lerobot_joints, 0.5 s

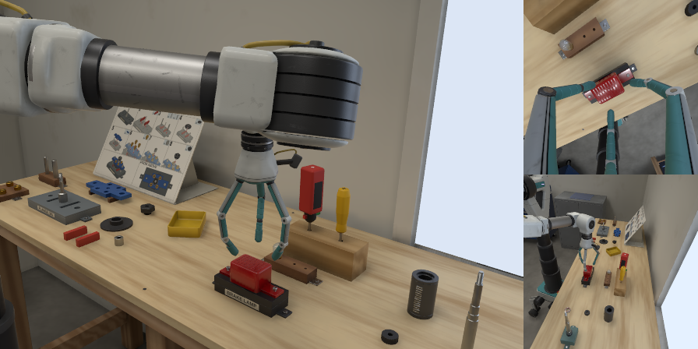R joints 86 50 -101 125 79 -80 -147, 475 -167 121, 0 0 -100, -73 -68 0, 74, tips 0 -41 199, 42 24 200, -35 20 199. Torso joints 477. Base. Camera -68 -851 567, 60 74 -32, 78 -62 2
{"j1.pos": 86.0, "j2.pos": 50.2, "j3.pos": -101.1, "j4.pos": 124.9, "j5.pos": 79.1, "j6.pos": -79.9, "j7.pos": -146.9, "grip.pos": 42, "thumb_x.pos": 0.0, "thumb_y.pos": -40.7, "thumb_z.pos": 199.5, "index_x.pos": 42.2, "index_y.pos": 24.2, "index_z.pos": 199.5, "middle_x.pos": -35.4, "middle_y.pos": 20.5, "middle_z.pos": 199.4, "t1.pos": 477.2, "forward.pos": 0.0, "left.pos": 0.0, "turn_left.pos": 0.0}

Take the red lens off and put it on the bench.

{"j1.pos": 85.8, "j2.pos": 50.2, "j3.pos": -101.3, "j4.pos": 124.9, "j5.pos": 78.9, "j6.pos": -79.8, "j7.pos": -146.9, "grip.pos": 39, "thumb_x.pos": 0.0, "thumb_y.pos": -40.6, "thumb_z.pos": 199.3, "index_x.pos": 36.0, "index_y.pos": 20.7, "index_z.pos": 199.4, "middle_x.pos": -35.5, "middle_y.pos": 20.4, "middle_z.pos": 199.2, "t1.pos": 477.2, "forward.pos": -0.1, "left.pos": 0.0, "turn_left.pos": 0.0}
